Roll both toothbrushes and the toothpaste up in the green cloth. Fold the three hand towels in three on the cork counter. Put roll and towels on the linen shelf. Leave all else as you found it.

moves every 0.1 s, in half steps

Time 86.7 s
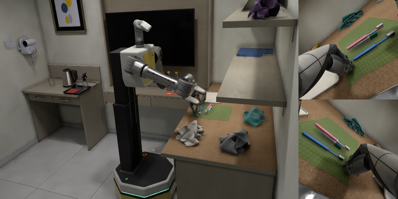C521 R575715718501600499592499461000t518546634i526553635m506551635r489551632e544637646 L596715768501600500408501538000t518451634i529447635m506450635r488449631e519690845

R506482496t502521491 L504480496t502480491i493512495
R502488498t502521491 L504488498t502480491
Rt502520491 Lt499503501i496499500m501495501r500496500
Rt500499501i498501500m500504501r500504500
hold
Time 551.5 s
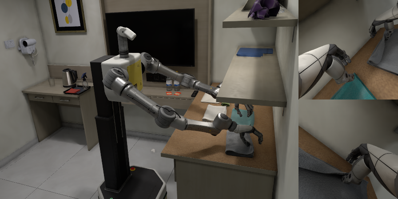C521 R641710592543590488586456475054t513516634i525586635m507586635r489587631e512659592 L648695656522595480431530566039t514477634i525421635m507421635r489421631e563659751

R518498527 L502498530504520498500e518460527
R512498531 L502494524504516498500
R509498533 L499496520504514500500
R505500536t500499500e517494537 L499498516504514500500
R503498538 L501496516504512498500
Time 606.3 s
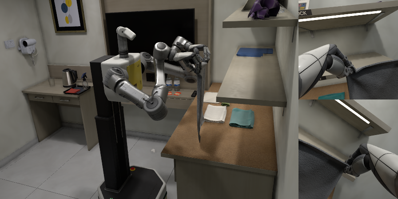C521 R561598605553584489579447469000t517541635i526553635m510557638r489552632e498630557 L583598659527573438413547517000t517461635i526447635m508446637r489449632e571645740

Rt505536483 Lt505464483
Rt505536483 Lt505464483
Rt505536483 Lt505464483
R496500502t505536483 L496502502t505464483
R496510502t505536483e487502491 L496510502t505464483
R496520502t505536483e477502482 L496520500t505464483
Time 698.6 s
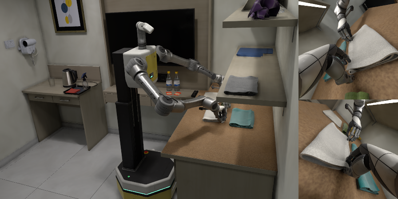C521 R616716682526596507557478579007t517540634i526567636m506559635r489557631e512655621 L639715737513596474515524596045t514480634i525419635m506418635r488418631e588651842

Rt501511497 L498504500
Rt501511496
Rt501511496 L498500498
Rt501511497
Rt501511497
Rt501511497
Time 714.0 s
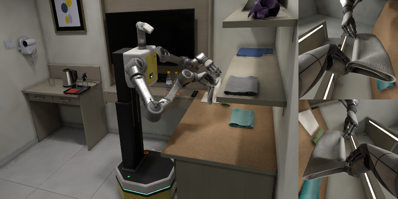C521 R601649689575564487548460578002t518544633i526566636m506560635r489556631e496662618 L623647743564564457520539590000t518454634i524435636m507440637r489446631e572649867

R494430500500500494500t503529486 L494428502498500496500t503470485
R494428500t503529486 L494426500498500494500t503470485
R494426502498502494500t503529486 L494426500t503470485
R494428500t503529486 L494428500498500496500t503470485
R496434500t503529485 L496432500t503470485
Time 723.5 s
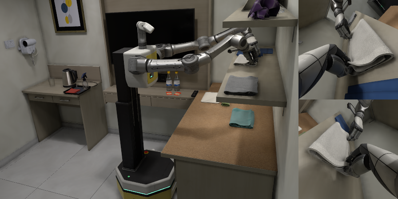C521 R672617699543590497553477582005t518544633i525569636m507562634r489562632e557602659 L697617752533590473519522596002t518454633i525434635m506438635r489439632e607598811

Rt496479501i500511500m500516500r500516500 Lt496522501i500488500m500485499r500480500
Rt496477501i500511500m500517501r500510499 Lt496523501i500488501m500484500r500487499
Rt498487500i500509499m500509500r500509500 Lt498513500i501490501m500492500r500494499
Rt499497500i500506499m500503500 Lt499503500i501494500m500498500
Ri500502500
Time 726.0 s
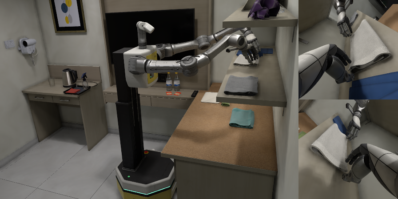C521 R668612694547588498553473580040t514523634i525579636m507579635r489579632e554603651 L697611757536589472517523596037t514476634i525423636m506423635r488422631e606596814

R480470499501508490500 L481470507492494495500e491514545
R472468502503510488500 L473470510487492493500e489522561
R462468507505512486500e477518462 L463468511481488491500
R453468510507514481500e475524456 L455470515477486492500
R453466514507514481500 L453468514477488492500
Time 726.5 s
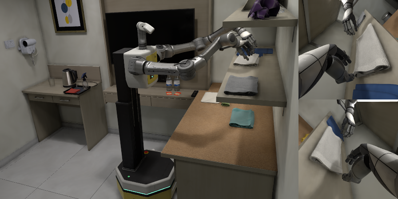C521 R661604695558581496557463573040t514523634i525579636m507579635r489579632e548606641 L690604760545582465509535593037t514476634i525423636m506423635r488422631e602604834

R459476511505512486500 L459476511483490491500
R472486506503508490500 L472486504490494495500
L488492499494498496500
hold
hold
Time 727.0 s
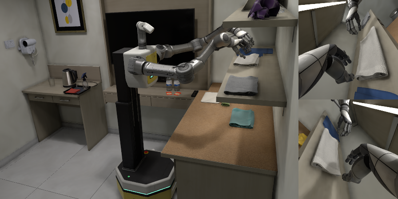C521 R657601696562578494558458570040t514523634i525579636m507579635r489579632e546610637 L686601760549578461507541591037t514476634i525423636m506423635r488422631e598607844

R496498500
hold
hold
R494498500 L494496500
hold
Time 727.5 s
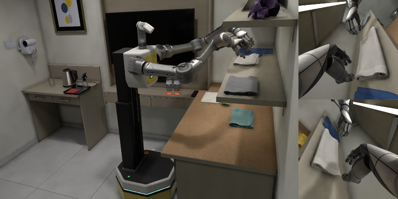C521 R657601697562578494558459570040t514523634i525579636m507579635r489579632e546610638 L686601761549578461507541591037t514476634i525423636m506423635r488422631e598607844

hold
hold
R484496497500500498500 L482498495
R469496494500502496500 L467496492498500498500
R449496488499502492500 L447494490496498494500
R433494485499502490500 L429494487493498490500
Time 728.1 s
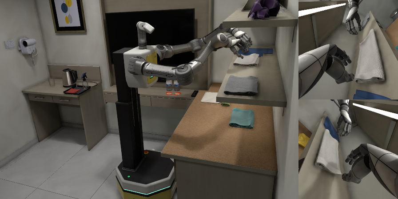C521 R652601696565576493558457570040t514523634i525579636m507579635r489579632e543613634 L681601760551576460507542590037t514476634i525423636m506423635r488422631e595609849

R418496480499502488500 L411496485493498490500
R410496479497502488500 L400496481493498490500
R408498479497502490500e446518448 L398496478495498490500e464496553
R410496479497502492500e446514452 L402498477495500492500e465492545
R416498478498500496500 L410500479498500494500
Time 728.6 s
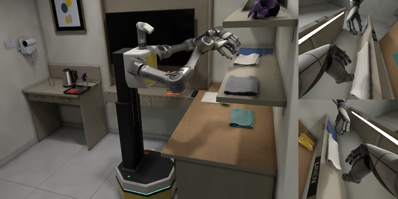C521 R631600691572569491555453569040t514523634i525579636m507579635r489579632e530619621 L657600755558570458509546588037t514476634i525423636m506423635r488422631e585609864

R424502480498500498500 L420502478498500496500
R428512481 L426512477
R429522483498500500500 L426522475500502500500
R427532483 L424534476502502500500
R428542481498498502500 L424542476
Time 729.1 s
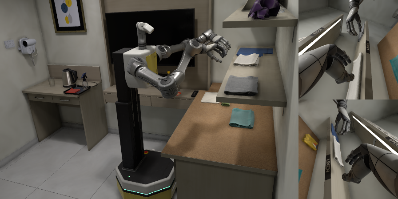C521 R612604686573568490554453570040t514523634i525579636m507579635r489579632e516624612 L638604749559568457510546588037t514476634i525423636m506423635r488422631e580611869

R433552483 L430550477502502500500
R441556484498498502500 L440556476502502500500
R455558487498498504500 L452560479504502500500
R467560488496498504500 L462560481504502502500
R481566491498498506500 L477564484504504502500
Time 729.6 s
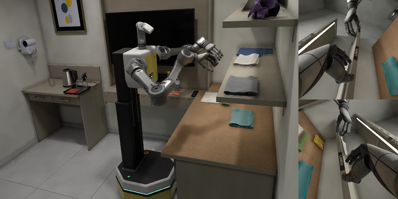C521 R599618683572569490554455572040t514523634i525579636m507579635r489579632e502633607 L624619744559569458511544589037t514476634i525423636m506423635r488422631e580623868

R489572493498498506500 L489572485504504504500
R498582494499498508500 L493582486506504506500
R498592496499496510500 L495590488509504507500
R498592496499496512500 L495592490509504507500
R498586498499496512500 L495586492509504507500
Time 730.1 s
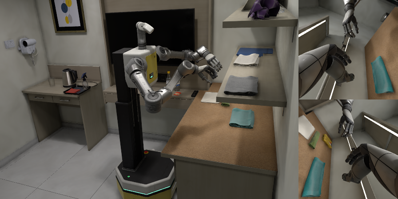C521 R598640681566574491555460574040t514523634i525579636m507579635r489579632e495643608 L622641741554574460512540591037t514476634i525423636m506423635r488422631e579635866

R498566498499496510500 L496566494508502505500
R498544500501496508500 L496544496506502506500
R496520498 L498522498
R496506500
hold
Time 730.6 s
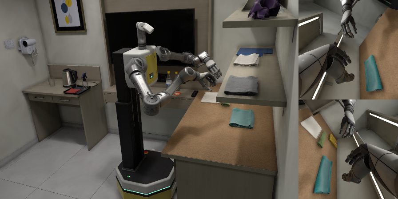C521 R598651681562578492555463575040t514523634i525579636m507579635r489579632e492647608 L622652740550578463512536592037t514476634i525423636m506423635r488422631e579639864

R498498500
hold
hold
R500498500
R502500500 L500498502
hold
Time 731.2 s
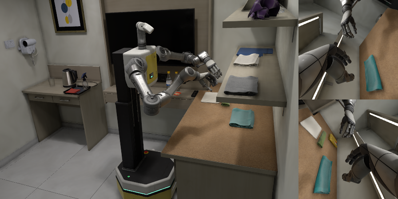C521 R598651681562578492555463575040t514523634i525579636m507579635r489579632e493647608 L622651740550578463512536592037t514476634i525423636m506423635r488422631e579639864

hold
hold
R498500500 L498502500
R498514500e502516502 L498514500e502522496
R498532500e502536502 L498532500e502540496
R498548500e500550502 L498546498e502550496
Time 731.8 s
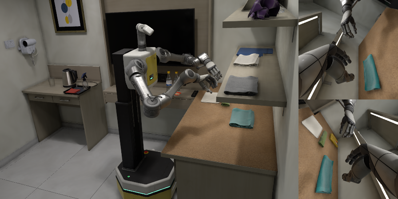C521 R598656681562578492555463575040t514523634i525579636m507579635r489579632e493650608 L622656740550578463512536592037t514476634i525423636m506423635r488422631e579643864

R498552500e498552502 L498552498e500552496
R496548500e498548502 L498548500e500548498
R496542500e500544500 L496544500e500546498
R498532500e504536498 L496532500e504538498
R498518500e506522498 L496518500e506524498
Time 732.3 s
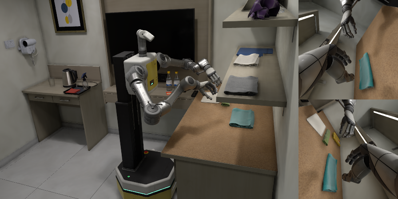C521 R598667681562578492555463575040t514523634i525579636m507579635r489579632e492662609 L622668740550578463512536592037t514476634i525423636m506423635r488422631e579654864

hold
L498496500
hold
hold
R504514498t500499500i500501500m500501500r500501500 L504514498t500501500i500499500m500499501r500499500
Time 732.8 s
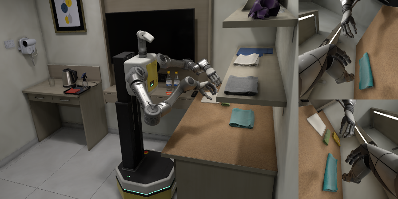C521 R598667681562578492555463575040t514523634i525579636m507579635r489579632e493663608 L622668740551578463512536592037t514476634i525423636m506423635r488422631e579655864

R512530495500500502500t500498500i500502500r500502500 L512530493502502502500t500503500i500496500m500497501r500496500
R523550492500498506500m500501500 L523548488504502504500m500497500
R533562487501498508500m500501500 L531560486504502506500
R539568485501498508500 L537568483504504506500
R541564485500496506500 L539564481504504506500
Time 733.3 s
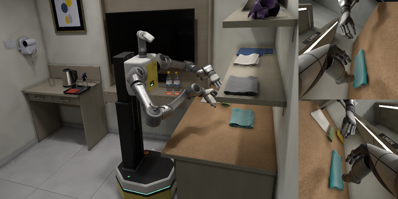C521 R606682678558581493556466576044t514521634i525581636m507581635r489581632e495667611 L630682736546581464513533593043t514479634i525419636m506419635r488419631e581659860

R543552483500496506500 L541552481504502506500
R545540483502498506500 L543540481502502506500
R549532480502498506500 L549532478502502506500
R553528480502498504500 L552530476502502506500
R558526476502498504500 L556526476502502506500
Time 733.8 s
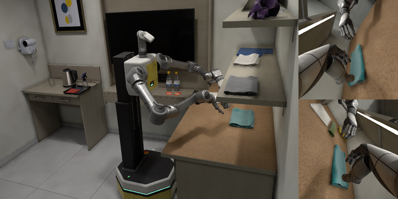C521 R619692673554584496556468577044t514521634i525581636m507581635r489581632e502665613 L642693731541585466513532594043t514479634i525419636m506419635r488418631e588658851

R558524476502498506500 L558524476502502504500
R558520476502498506500 L558520474502502504500
R556518478502498506500 L556520476502502506500
R555518478502498506500 L555516478502502506500
R553516480502498506500 L553516478502502506500
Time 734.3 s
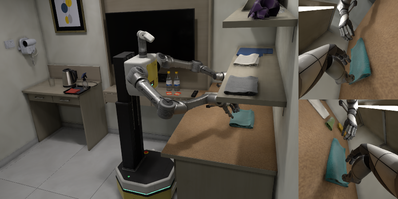C521 R633698668549587499556469577044t514521634i525581636m507581635r489581632e514657615 L656698725536587466514531594043t514479634i525419636m506419635r488418631e596654839

R553514480502498506500 L553514478504502506500
R553514478501498508500 L552514476504502506500
R555514478501498508500 L552514476505502508500
R555514478503498508500 L552514476505500508500
R553512478503500508500 L551512478505500508500
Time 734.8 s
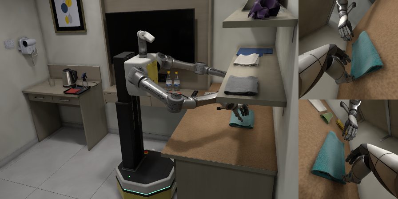C521 R649703662543590503556471577044t514521634i525581636m507581635r489581632e528652624 L672704718529591469514528595044t514479634i525419636m506419635r488418631e601655821

R547510480503500508500 L549510480504502506500
R539508485501498508500 L541508483504502506500
R533508487500498506500 L533508484504500506500
R523504492500500504500 L523504488
R514502495 L514500493502500502500
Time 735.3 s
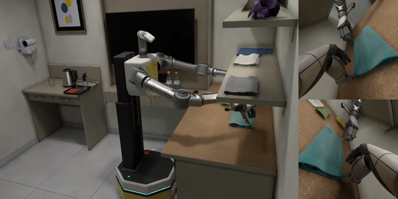C521 R658706658537593505557473578044t514521634i525581636m507581635r489581632e540652636 L681707714524593471513526596044t514479634i525419636m506419635r488418631e603653802

R504498498
hold
L496498502
hold
hold
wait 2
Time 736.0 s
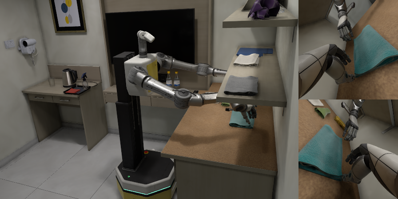C521 R659706658537593504557473578044t514521634i525581636m507581635r489581632e541651638 L682706714523593471513526596044t514479634i525419636m506419635r488418631e603652799

R494496502 L494496502
hold
R494498502 L494496502
R494498502 L494496500
hold
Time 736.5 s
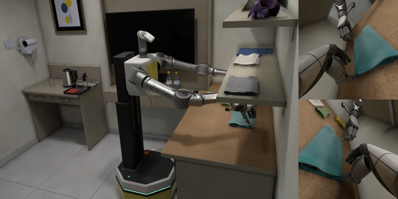C521 R659706658537593504557473578044t514521634i525581636m507581635r489581632e541652637 L682706714523593472513526596044t514479634i525419636m506419635r488418631e603652800

hold
R496500500t500497500i500503500m500503500r500503500 L494500500t500502500i500499500m500498500r500499500
R496506500500498500500 L494506500
R494512500 L494512500500502500500m500499500
R494518500500498500500 L494516498
R494520498500498500500 L492518499500502498500
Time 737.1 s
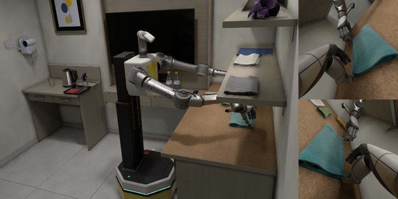C521 R658709658537593505556473578049t513518634i525584636m507584635r489584632e541653639 L681709714523593471514526595046t513481634i525418636m506418635r488418631e603654798

R494518498 L492518501
R494514500 L494516502
R494512502 L494512502
R496510502 L494510500
R496508500 L496510500
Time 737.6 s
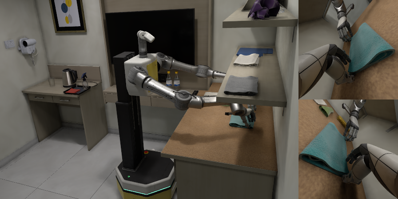C521 R658714658537593505556473579049t513518634i525584636m507584635r489584632e542655641 L681714714524593471515526595046t513481634i525418636m506418635r488418631e602656797

R496506500 L496508500
R494504502
R494500502 L494498502
L494498502
hold
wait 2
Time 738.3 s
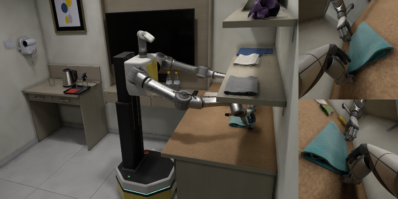C521 R658715658537593505556473579049t513518634i525584636m507584635r489584632e542656641 L681715714524593471515526595046t513480634i525418636m506418635r488418631e602656796

R496500502 L496500500
hold
Rt500499500 L496502500
L496502500498502500500
R498502500
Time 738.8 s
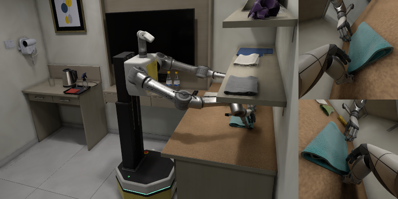C521 R658715658537593505556473579049t513518634i525584636m507584635r489584632e542656642 L681715714523593471516526595046t513481634i525418636m506418635r488418631e602656795

hold
hold
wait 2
Rt500503500i500496500m500497500r500496500 Lt501497500i500504500m500503500r500503500
R496500502t501505500i500494499m500495500r500495500 Lt501495500i500506500m500505500r500505500
Ri500494499r500495500 Li500506500m500505500r500505500
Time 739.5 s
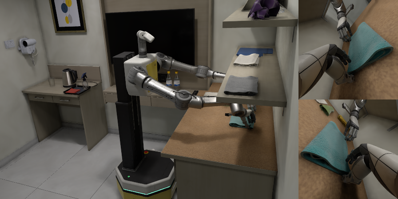C521 R658715658537593505556474579045t513519634i525580636m507581635r489581632e543656642 L681715714523593471516526595043t514480634i525421636m506421635r488420631e602656794

Ri500495500m500495500r500494500 Li500506500m500505500r500505500
R498500500t501504500i500496500m500495500r500494500 Lt501495500i500506500m500505500r500505500
Rt501504500i500496500m500495500r500494500 L494500498i500507500m500505500r500505500
Rt501504500i500495500m500495500r500494500 Lt501495500i500507499m500505500r500505500
Rt501505500m500495500r500494500 Lt501495500i500508499m500505500r500505500
